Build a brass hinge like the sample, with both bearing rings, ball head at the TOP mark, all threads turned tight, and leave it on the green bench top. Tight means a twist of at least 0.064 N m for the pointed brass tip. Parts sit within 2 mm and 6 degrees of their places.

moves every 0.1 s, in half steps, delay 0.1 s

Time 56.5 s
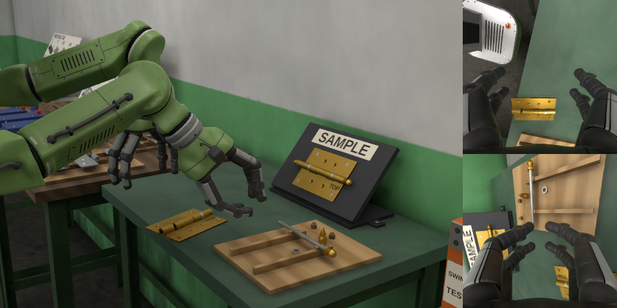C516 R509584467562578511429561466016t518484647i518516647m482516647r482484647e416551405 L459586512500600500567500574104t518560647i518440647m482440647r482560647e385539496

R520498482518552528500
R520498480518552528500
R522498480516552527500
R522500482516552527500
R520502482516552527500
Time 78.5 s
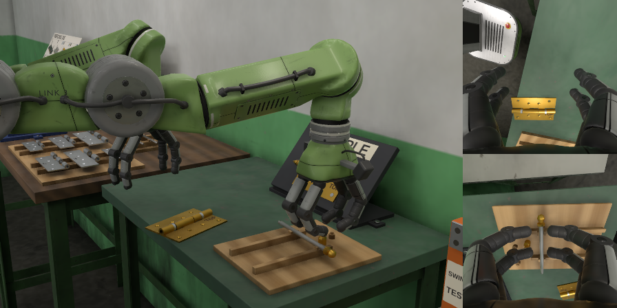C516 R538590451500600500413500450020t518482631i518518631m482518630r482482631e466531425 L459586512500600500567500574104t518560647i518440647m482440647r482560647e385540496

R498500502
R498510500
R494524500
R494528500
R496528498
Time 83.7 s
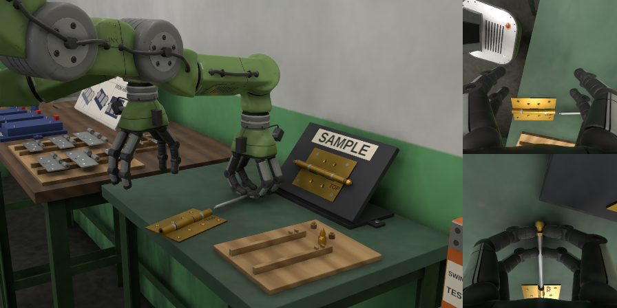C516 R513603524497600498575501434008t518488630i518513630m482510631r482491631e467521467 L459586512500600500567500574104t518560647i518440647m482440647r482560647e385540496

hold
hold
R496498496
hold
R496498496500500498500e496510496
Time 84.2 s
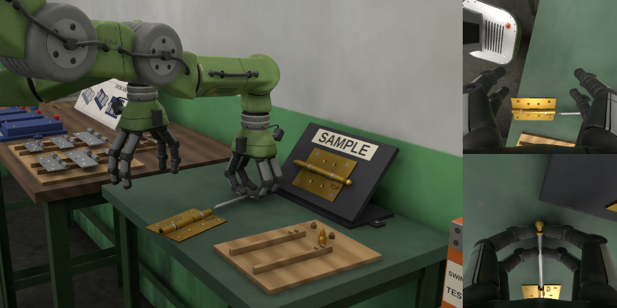C516 R512603523497600498575500434008t518488630i518513630m482510631r482491631e466522466 L459586512500600500567500574104t518560647i518440647m482440647r482560647e385540496

R496500496e495514494
R494498496502500498500
R495498494
R495498494
hold
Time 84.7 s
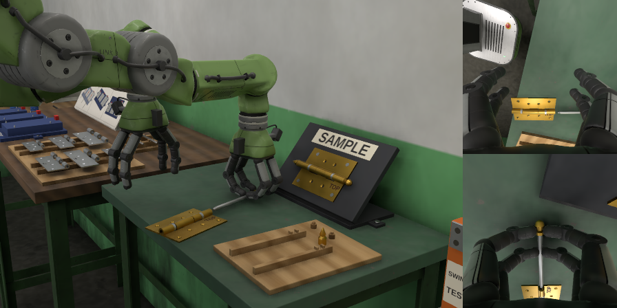C516 R512603523499600499575500434008t518488630i518513630m482510631r482491631e465526464 L459586512500600500567500574104t518560647i518440647m482440647r482560647e385540496

R496500496502500498500t500510493m500485492
R496498496
R494498496
hold
hold
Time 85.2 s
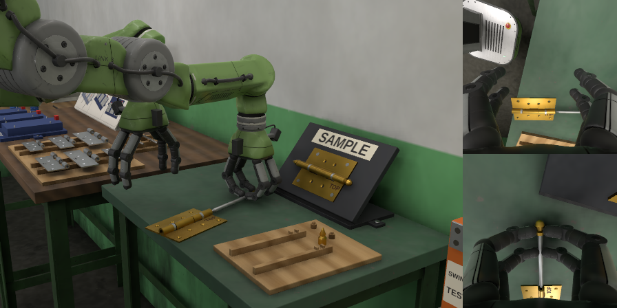C516 R511603522500600500575500434008t518489630i518513631m482510631r482491631e463528463 L459586512500600500567500574104t518560647i518440647m482440647r482560647e385540496

hold
hold
R498498496
hold
R498498496
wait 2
R496498496
R495496494
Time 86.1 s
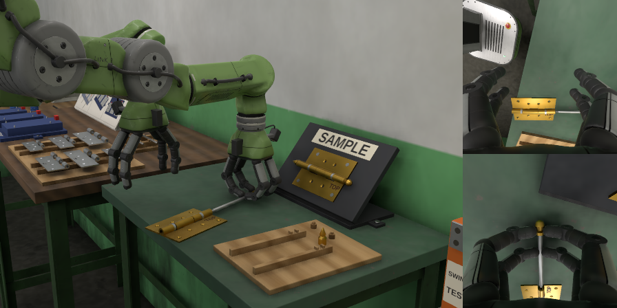C516 R511603522500600500575500434008t518489630i518513631m482510631r482491631e463528463 L459586512500600500567500574104t518560647i518440647m482440647r482560647e385540496

R495496492
R493498491
R493498491
R495498494
hold
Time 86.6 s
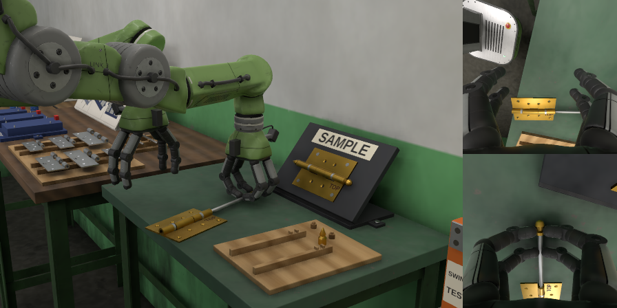C516 R510603521500600500575500434008t518489630i518513631m482510631r482491631e462530461 L459586512500600500567500574104t518560647i518440647m482440647r482560647e385540496

hold
hold
R496498498
R494496496
R495496494
R495498494
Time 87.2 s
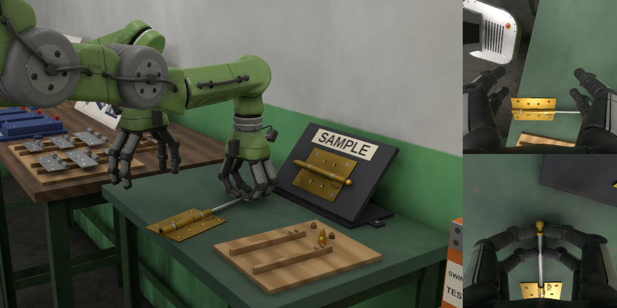C516 R510603520500600500575500434008t518489630i518513631m482510631r482491631e461530460 L459586512500600500567500574104t518560647i518440647m482440647r482560647e385540496

hold
hold
hold
R495498494
R491498489
R487498487
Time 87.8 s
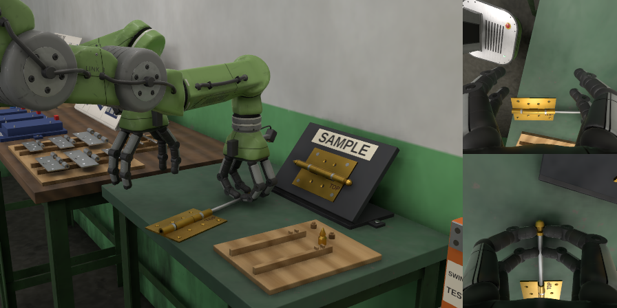C516 R509603519500600500575500434008t518489630i518513631m482510631r482491631e460531460 L459586512500600500567500574104t518560647i518440647m482440647r482560647e385540496

R485496485
R484498481
R486498481
R487498485
R491498489
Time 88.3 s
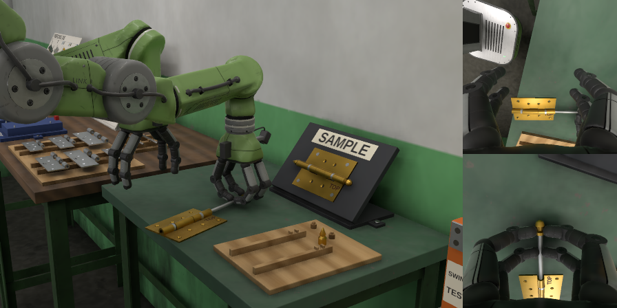C516 R505603515500600500575500434008t518489630i518513631m482510631r482491631e457535455 L459586512500600500567500574104t518560647i518440647m482440647r482560647e385540496

R494498496
hold
R498498498
hold
Re502490500
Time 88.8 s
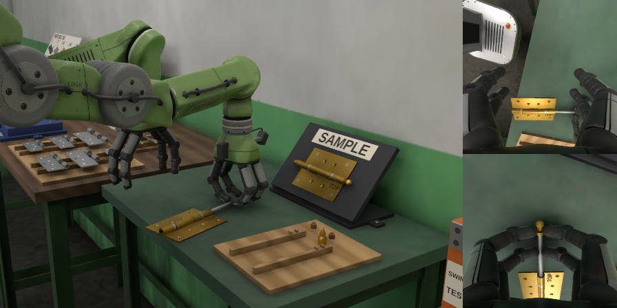C516 R504603514500600500575500434008t518489630i518513631m482510631r482491631e456536454 L459586512500600500567500574104t518560647i518440647m482440647r482560647e385540496

R495498494
R491498489
R487498487
R485498485
R485498485
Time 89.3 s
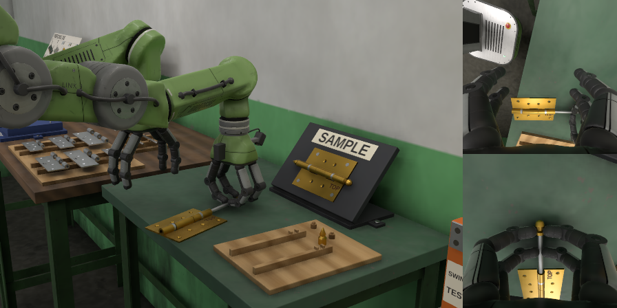C516 R502603512500600500575500434008t518489630i518513631m482510631r482491631e454537451 L459586512500600500567500574104t518560647i518440647m482440647r482560647e385539496

R489498487
hold
hold
hold
R494498496
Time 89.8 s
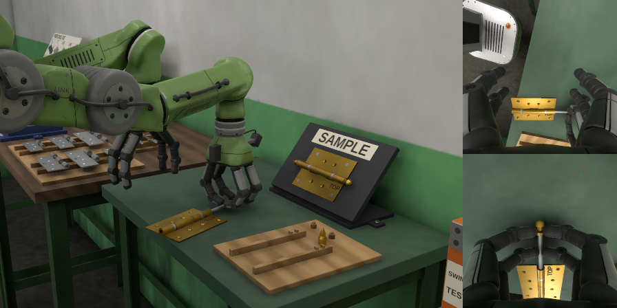C516 R501603510500600500575500434008t518489630i518513631m482510631r482491631e453538450 L459586512500600500567500574104t518560647i518440647m482440647r482560647e385539496

R491498491
R487498485
R483498483
R484498481
R483498483
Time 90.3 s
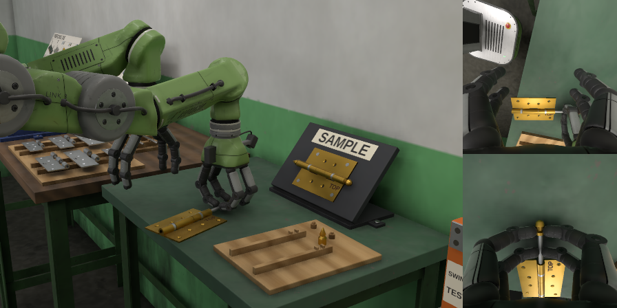C516 R498603507500600500575500434008t518489630i518513631m482510631r482491631e449540446 L459586512500600500567500574104t518560647i518440647m482440647r482560647e385539496

R487498485m500485490
R489498489
hold
hold
hold
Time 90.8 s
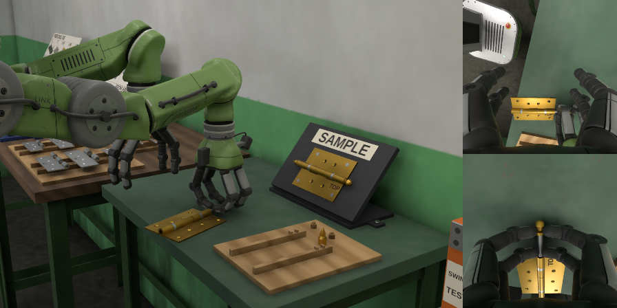C516 R496603505500600500575500434008t518489630i518513631m482510631r482491631e447541444 L459586512500600500567500574104t518560647i518440647m482440647r482560647e385539496

Rt500505497i500492496m500492496r500508495 Lt500494500i500505500m500504500r500496500
Rt500500501i500499500m500499500r500501500 Lt500488500i500511500m500510500r500490500
Rt500499500i500501500m500501500r500499500 Li500511500m500511500r500489500
Rt500498500i500502500m500502500r500498500 Lt500493500i500511500m500511500r500489500
Rt500497500i500503500m500503500r500497500 Lt500496500i500512495m500511496r500489496
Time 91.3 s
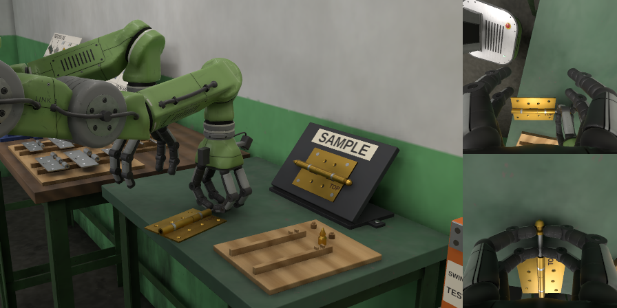C516 R495603505500600500575500434009t518488630i518513631m482510631r482491631e448541444 L459586512500600500567500574081t518548647i518451647m482451647r482549647e385539496

Rt500494500i500506500m500508500r500491500 Lt500497500i500512491m500511492r500489492
Ri500504500r500492499 Lt500495497i500512485m500512486r500488486
Rm500505499 Lt500493493i500511488m500511487r500489487
Lt500492491i500510493m500510492r500489492
Lt500491488i500510498m500510497r500490497
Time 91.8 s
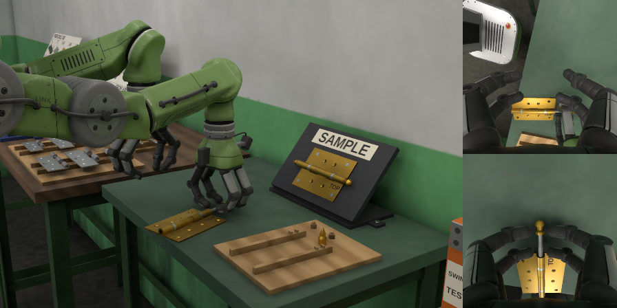C516 R496603505500600500575500434020t518482630i518518631m482517631r482482631e448541444 L459586512500600500567500574055t518541642i518469632m482469632r482531632e385539496

Lt500489490i500511499m500510499r500490499
Lt500491493i500505499m500506499r500494499
Lt500493498i500505500m500506500r500494500
Lt500495499r500497500
Lt500495500
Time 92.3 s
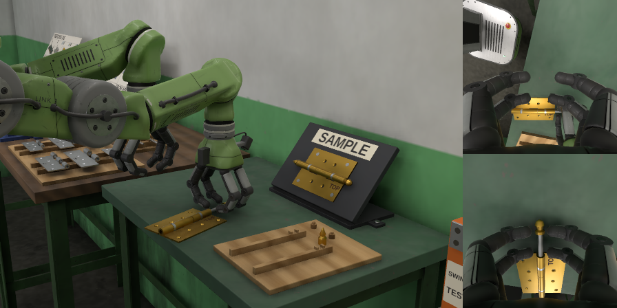C516 R495603505500600500575500434020t518482630i518518631m482518630r482482630e448541444 L459586512500600500567500574031t518527631i518480631m482480631r482520631e385539496

Lt500493500i500501500m500501500
Lt500497499i500503498m500504498r500496498
Lt500498500i500500499m500500499r500499500
Lt500499499i500502499m500501499r500498499
Lt500498500i500499501m500498501r500501501
R498494498 Lt500498500i500499501
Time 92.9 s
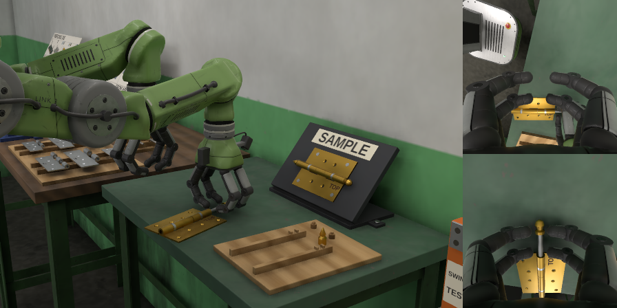C516 R495603505500600500575500434020t518482630i518518631m482518630r482482630e448541444 L459586512500600500567500574021t518520630i518483630m482482630r482517630e385539496

R498486498
R500472494 Lr500501500
R505456488
R507450487
R509454485
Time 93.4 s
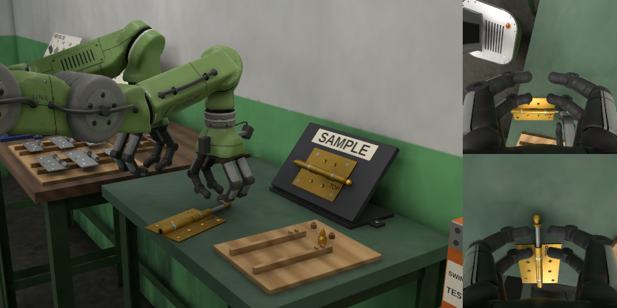C516 R496594503500600500575500434020t518482630i518518631m482518630r482482630e448538443 L459586512500600500567500574021t518519630i518482630m482481631r482518631e385539496

R507468487
hold
hold
hold
hold
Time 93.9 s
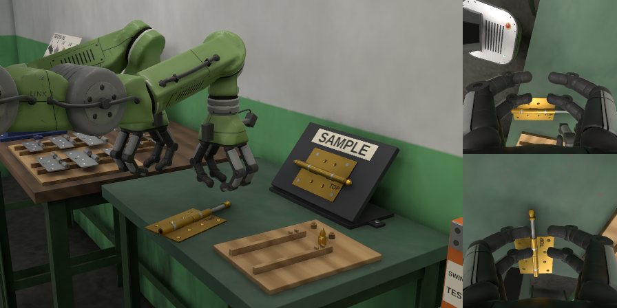C516 R498590502500600500575500434020t518482630i518518631m482518630r482482630e448536443 L459586512500600500567500574021t518519630i518482630m482481631r482519631e385539496

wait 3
L498500496
hold
hold
L500498500
Rt500500501
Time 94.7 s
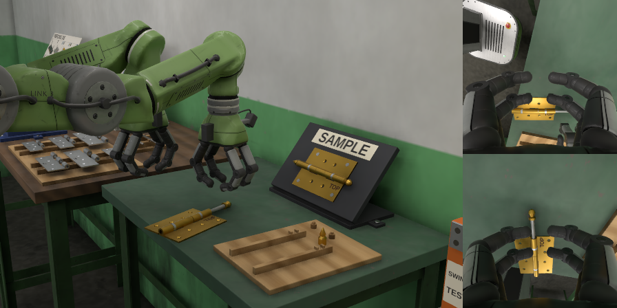C516 R498590502500600500575500434020t518482630i518518631m482518630r482482630e448536443 L459586511500600500567500574021t518519630i518482630m482481631r482519631e385539496

Rt500494507i500507506m500507507r500494507
Rt500479515i500524515m500524516r500477516
Rt500459516i500543516m500543516r500457516
Rt500454509i500547509m500547509r500453509
Rm500533501r500467501
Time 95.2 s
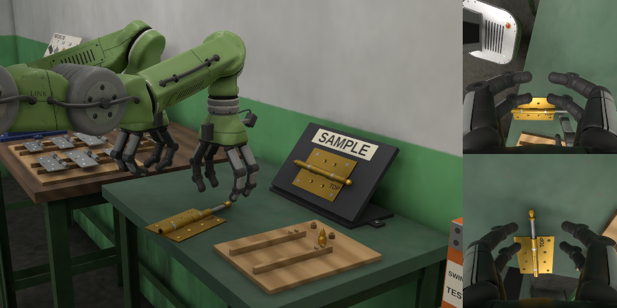C516 R498590502500600500575500434099t518442649i518558649m482558649r482442649e448536443 L459586512500600500567500574021t518519630i518482630m482481631r482519631e385539496

Rt500484498i500516498m500516498r500484498
hold
hold
R500498498t500505500i500498500m500498500r500502500
R502498496t500513500i500492500m500492500r500508500
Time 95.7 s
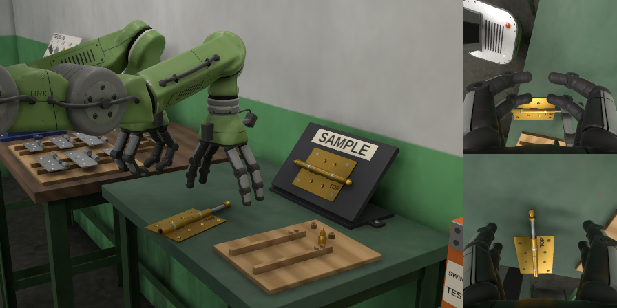C516 R498590502500600500575500434126t518428647i518573647m482573647r482427647e448536443 L459586512500600500567500574021t518519630i518482630m482481631r482519631e385539496

R507498493500502500500i500489500m500489500r500511500
R509496489500506498500t500509499i500490499m500490499r500510499
R513496485500508498500t500505499i500490499m500490499r500509499 L502500498500504500500
R518496481500508500500t500504499i500489499m500490499r500510499 L508500499500510500500
R524494480502508500500t500504500i500488500m500488500r500511500 L516502499500520500500
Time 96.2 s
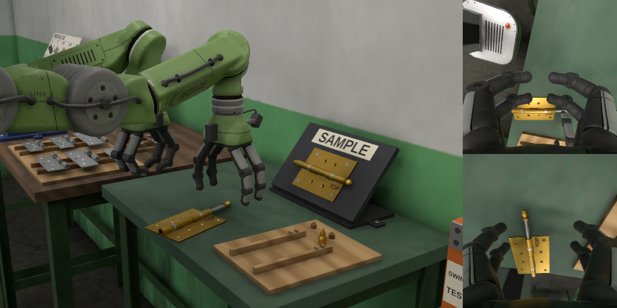C516 R500590499500600500572500431099t518442646i518558647m482558647r482442647e449536442 L459586512500600500569500573021t518519630i518482630m482481631r482519631e385539496

R526494478502510498500t500506500i500487500m500488500r500512500 L524504498500528500500
R528494474500512498500t500507500i500487500m500487500r500512500 L532504499500532500500
R528494474500512498500t500508500i500488500m500488500r500512500 L534504499500536500500
R528494474500512498500t500508500i500488500m500488500r500512500 L534504499500538498500
R528494474500512498500t500508500i500488500m500488500r500512500 L534504499500538498500
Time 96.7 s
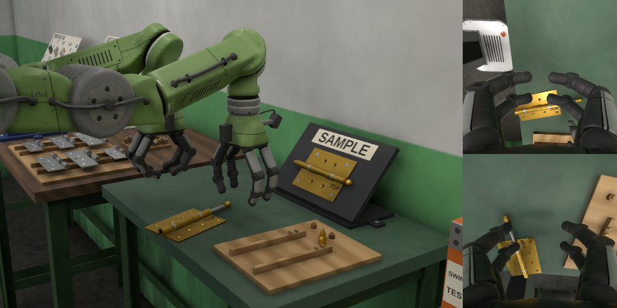C516 R508589493501600501564500424071t518452646i518539646m482540646r482459647e452536440 L468588512499600500586501550021t518519630i518482630m482481631r482519631e392538497

R528494474500512498500t500509500i500488500m500488500r500512500 L534504501500538498500
R528494474500512498500t500510500i500488500m500488500r500512500 L536504501500538498500
R528494474500512498500t500512500i500488500m500488500r500512500 L536504501500538498500
R528494474500512498500t500512500i500490500m500489500r500512500 L536504499500538500500
R528494474500512498500t500512500i500495500m500495500r500505500 L534504499500538500500
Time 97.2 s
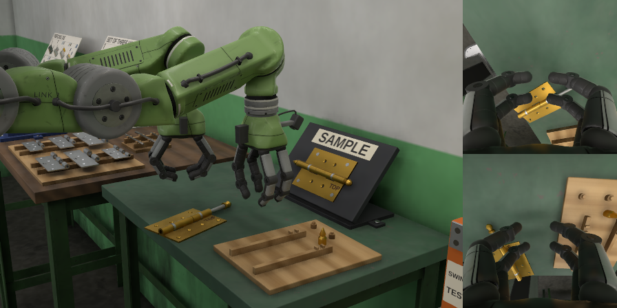C516 R516587486503600501555499417038t518468646i518522647m482522647r482477647e455535437 L478589512499600500599501516021t518518630i518482630m482481631r482519631e401536498

R528494476500512498500t500512500i500496500m500496500r500505500 L534504501500538498500
R528494476500512498500t500503500 L534504501500538498500
R526494474500512498500t500503498i500490497m500490497r500510497 L534506499500538498500
R526494474500512498500t500502500i500499500m500499500r500501500 L534506499500538498500
R528494476502512498500t500504500 L534506499498536498500
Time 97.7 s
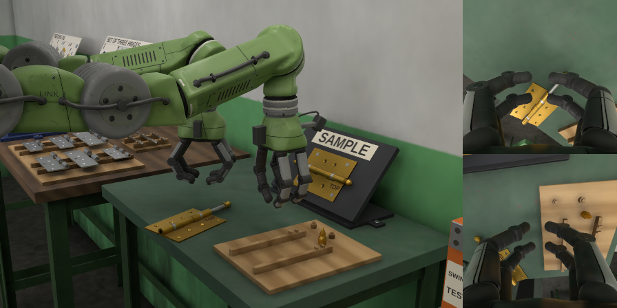C516 R525586479504600501545499411018t518479646i518513645m482513645r482487646e458535436 L488591512499600500598501480021t518518630i518482630m482481631r482519631e411532499

R528494476502512498500t500502501 L534508501500536498500
R528494474500512498500i500499500m500499500r500501500 L536512501500538498500
R528496474500512498500t500505498i500491496m500491496r500510496 L534514501500538498500
R528500476500512498500t500501500i500499500m500499500r500501500 L534514501500538498500
R526500476500512498500t500501501i500504501m500503501r500497501 L528520500500532498500
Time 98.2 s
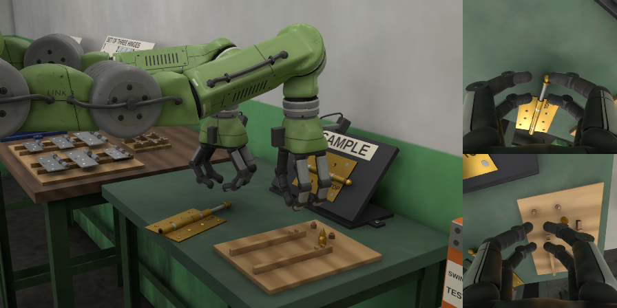C516 R533586473505600502535500406011t518484645i518511645m482511645r482489645e463534434 L498595512499600500585501447021t518518630i518482630m482481631r482519631e421529500

R526502474500512500500m500506502 L522524500500526498500
R526504476500510498500 L512526501500514498500
R524506478500510498500 L504522500
R522504480500510498500r500499500 L496520502500500498500
R517502483500508498500 L496516502
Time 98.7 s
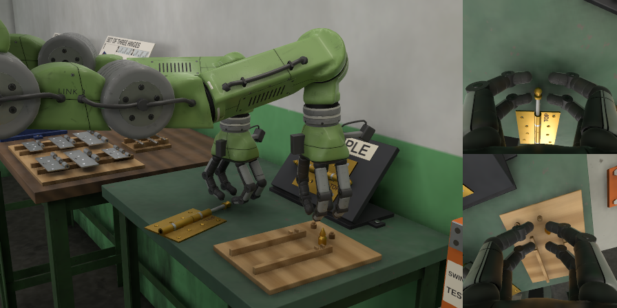C516 R542587466506600501524500403017t518484647i518516646m482516646r482484647e468533432 L503602512499600500575501434021t518518630i518482630m482481631r482519631e427529501

R513500487500506498500 L496514500
R511500489500506498500 L498506500
R507502493 L498502500
R502500496500502500500
hold
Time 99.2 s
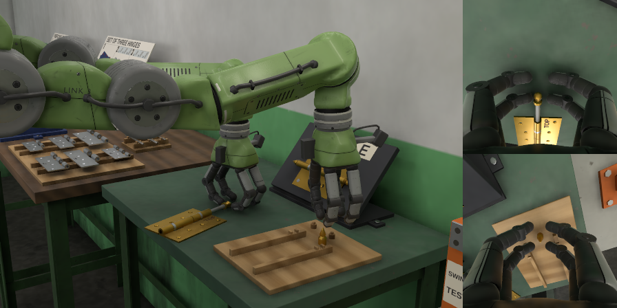C516 R545588463507600501520500402017t518484647i518517646m482516646r482484647e470533431 L503604512500600500575500434021t518518630i518482630m482481631r482519631e427530501

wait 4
R496498502 L496498502
hold
hold
hold
R496510500 L496496502t500495500i500505500m500505500r500495500
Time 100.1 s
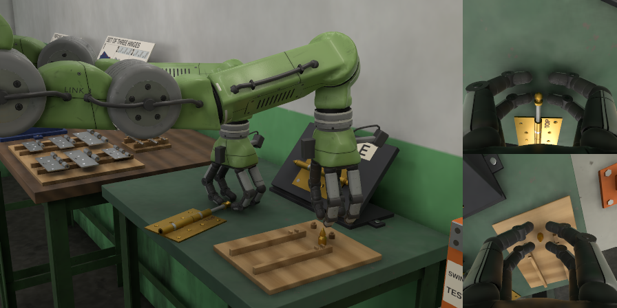C516 R545588463507600501519500402017t518484647i518517646m482516646r482484647e470533431 L503604512500600500575500434021t518518630i518482630m482481631r482519631e427530501

R492524497
R492528497 L496498502i500505500m500505500r500495500
R496524500 Lt500497500i500505500m500505500r500495500
R498520500 Li500505500m500505500r500495500
R498514500 Lt500497500i500505500m500501500r500500499
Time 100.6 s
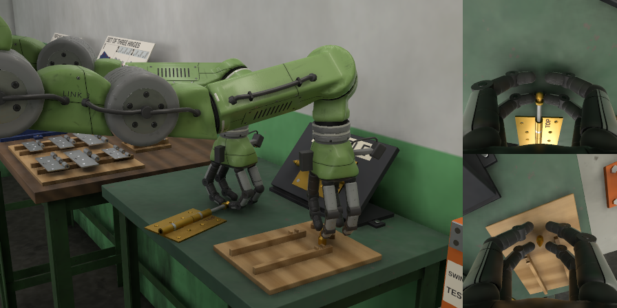C516 R544594463506600501519500402017t518484647i518517646m482516646r482484647e469536431 L502604512500600500575500434010t518513630i518487631m482487631r482513631e426530501

R496506500 Lt500496500i500505500m500500499r500501499
Lt500496500i500505500
Lt500496500i500504500
Lt500496500i500503500
Rt500504500i500498500m500498500r500503500 L496498500t500496500
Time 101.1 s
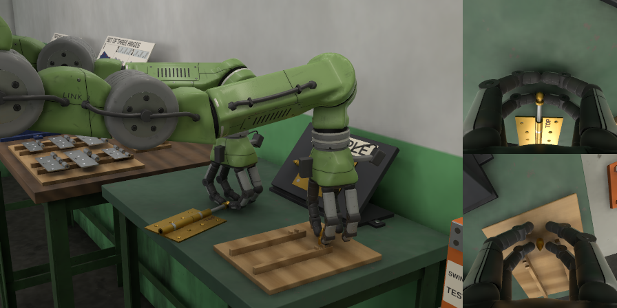C516 R544596463507600501519500402017t518484647i518517646m482516646r482484647e469537431 L502604512500600500575500434000t518507631i518494631m482487631r482514630e426530501

Rt500506500i500495500m500495500r500505500 L494498498t500500499i500503498m500503499r500497499
R498498502t500506500r500505500 L492498495t500500498i500504497m500504498
Rt500506500i500495500m500495500r500505500 L491500493t500499498i500505497m500505498r500496499
Rt500506500i500495500m500500499r500501500 L489500491
Rt500505499i500495500m500500499r500500499 L487498489m500503499
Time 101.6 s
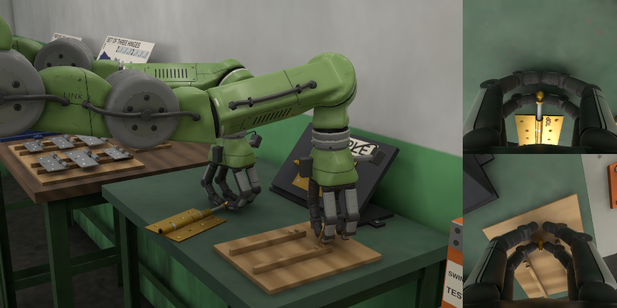C516 R544596463507600501519500402002t518493647i518511647m482513647r482487647e469536431 L501604511500600500575500434000t518508630i518495630m482489630r482512630e425531500

Ri500495500r500500499 L487498489
R498498500500500498500t500502500i500495500 L489498489
Rt500503499i500496498m500496499r500506499 L489500489
R496498500t500504498i500496497m500495498r500507498 L489500491
Rm500495499r500506498
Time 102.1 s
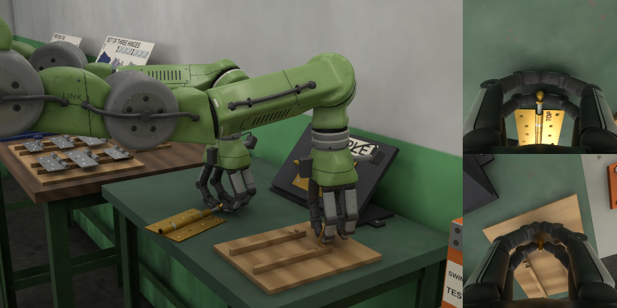C516 R544596463507600501519500402000t518495647i518507647m482513646r482488647e469537431 L499604508500600500575500434000t518508630i518495630m482489630r482512630e422533499

Rt500504498i500495498r500506498 L496498498
Rr500505498
Li500503498
Lt500499499
Rm500495498 L496500500
R498494500 L494500498
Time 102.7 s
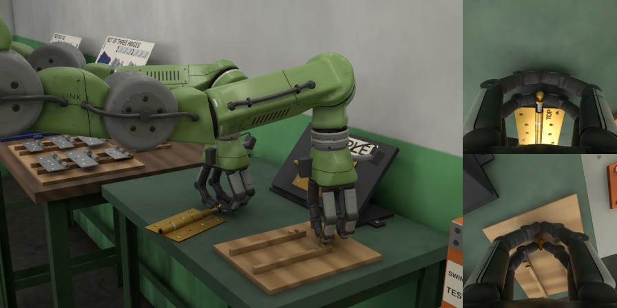C516 R544596463507600501519500402000t518495646i518508646m482513646r482489646e469537431 L498604508500600500575500434000t518508630i518495630m482489630r482512630e422533499

R496484500 L492498495
R490456499500502496500 L491498493
R478436500499506490500i500496498 L489498491
R452450502498512474500 L487498489
R423476504497518458500 L485500489
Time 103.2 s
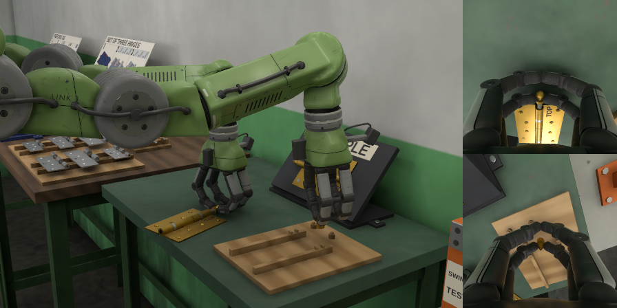C516 R540586463517599500515498401000t518495646i518508646m482513646r482489646e460538429 L497604506500600500575500434000t518508630i518495630m482489630r482512630e420534498

R409490503500514448500t500503498 L485498487
R409494503505502444500 L485498487
R414498501507492444500t500502499 L489500489
R420500500507484444500 L489500489
R422502500508480445500 L491500489
